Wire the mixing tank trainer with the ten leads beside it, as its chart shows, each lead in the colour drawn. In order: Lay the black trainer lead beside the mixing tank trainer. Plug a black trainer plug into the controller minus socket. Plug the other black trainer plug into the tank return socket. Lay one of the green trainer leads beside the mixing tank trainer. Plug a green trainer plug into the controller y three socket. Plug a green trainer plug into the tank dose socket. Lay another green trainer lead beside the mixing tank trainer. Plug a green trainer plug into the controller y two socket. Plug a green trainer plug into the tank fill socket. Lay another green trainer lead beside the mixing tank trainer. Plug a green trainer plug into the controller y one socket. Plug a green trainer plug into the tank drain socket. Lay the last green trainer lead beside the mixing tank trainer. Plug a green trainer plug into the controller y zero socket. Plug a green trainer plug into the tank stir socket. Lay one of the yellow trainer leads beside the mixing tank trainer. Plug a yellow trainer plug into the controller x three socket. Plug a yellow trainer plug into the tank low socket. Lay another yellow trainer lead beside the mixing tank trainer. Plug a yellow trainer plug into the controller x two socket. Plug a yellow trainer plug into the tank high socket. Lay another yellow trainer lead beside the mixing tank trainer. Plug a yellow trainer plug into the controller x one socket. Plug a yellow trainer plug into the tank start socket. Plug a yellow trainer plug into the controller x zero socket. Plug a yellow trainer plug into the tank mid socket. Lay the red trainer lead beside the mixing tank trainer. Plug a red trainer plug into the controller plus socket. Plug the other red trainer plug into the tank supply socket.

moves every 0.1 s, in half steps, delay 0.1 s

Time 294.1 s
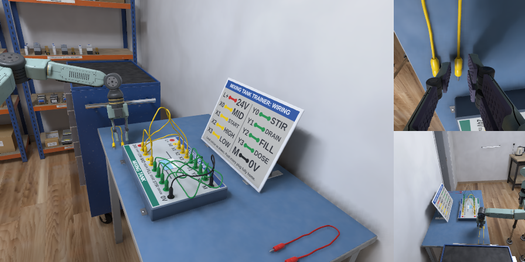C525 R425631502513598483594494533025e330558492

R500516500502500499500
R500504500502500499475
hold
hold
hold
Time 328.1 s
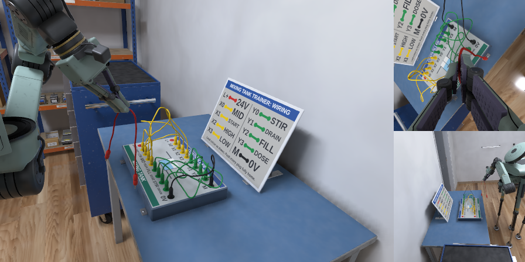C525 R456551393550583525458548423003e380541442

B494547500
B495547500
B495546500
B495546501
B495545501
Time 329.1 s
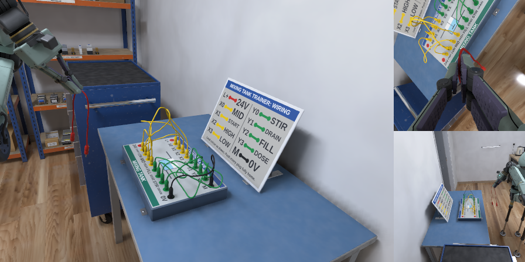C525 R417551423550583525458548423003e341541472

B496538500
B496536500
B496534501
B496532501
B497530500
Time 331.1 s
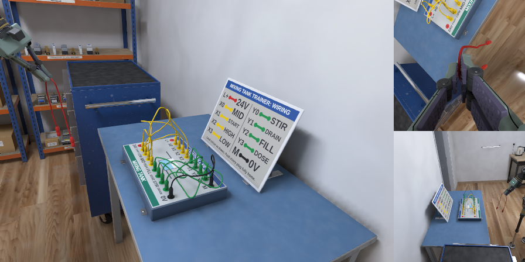C525 R384551447550583525458548423003e306541498

hold
hold
hold
hold
hold
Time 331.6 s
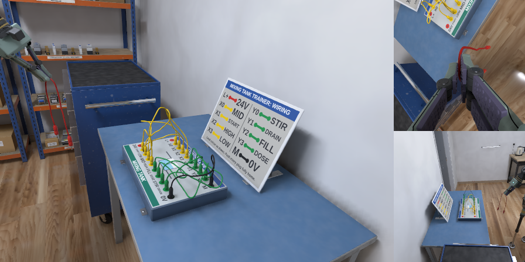C525 R384551447550583525458548423003e306541498

hold
hold
hold
hold
R505500507
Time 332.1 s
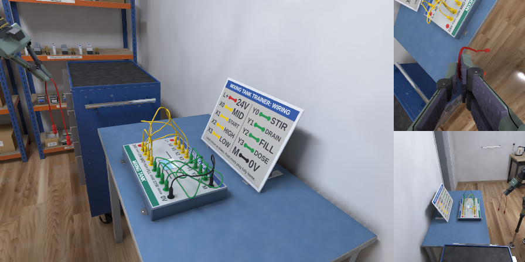C525 R384551447550583525458548423003e306541498

R512502517
R522504534
R532506547
R543506562
R550508574e491522508
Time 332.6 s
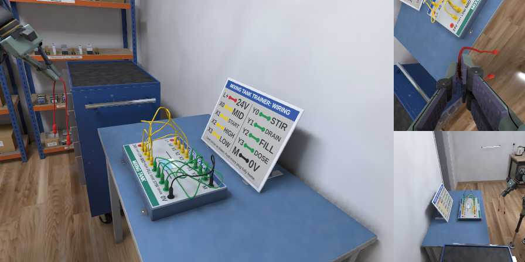C525 R388552454549583525458548423003e307544500

R558510588e481514502
R568510599
R573512608
R579514610
R581516611
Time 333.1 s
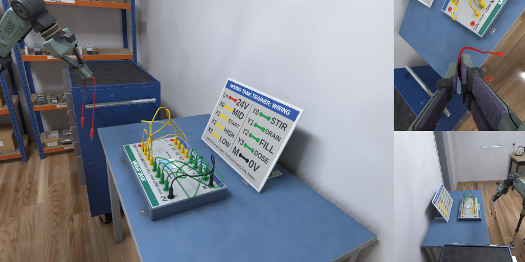C525 R406555481549584524458547422003e307550502

R582516606502500499500
R585518609
R586518606
R590518605500500500500
R592520604501498502500
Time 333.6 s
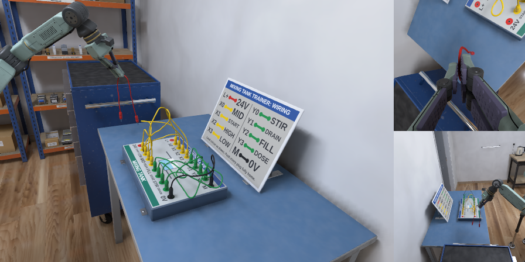C525 R426559507548584524457546422003e320554506

R591524602501498502500e586508502
R590526600502500504500e592510497
R587536593499500507500
R577546580496500511500
R551550545495498513500
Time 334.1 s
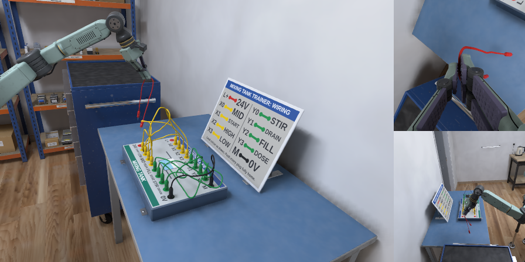C525 R451568536543588520454541421003e343556506

R523552512494498516500
R502552486493500518500
R492556471492500521500
R473560444489500525500
R450562417487500525500
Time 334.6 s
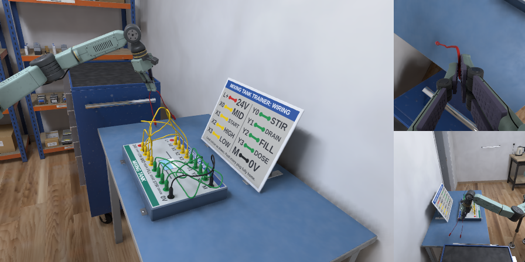C525 R454582535527595514449527418003e357559504

R437564406487500525500
R437566406486500524500e465516515
R441574410486500524500e470508511
R444582413488500523500e472516510
R448586422490500517500
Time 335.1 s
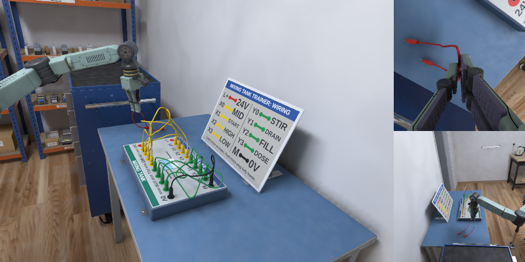C525 R439601511507600504446507416003e348563508

R453588429492500512500
R461580441
R468570453
R476558465
R482546473
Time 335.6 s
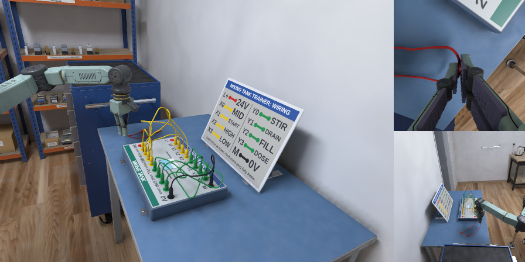C525 R429622495500600500445500416003e341571511

R489532481
R493518488500502500522
R496508495
hold
hold
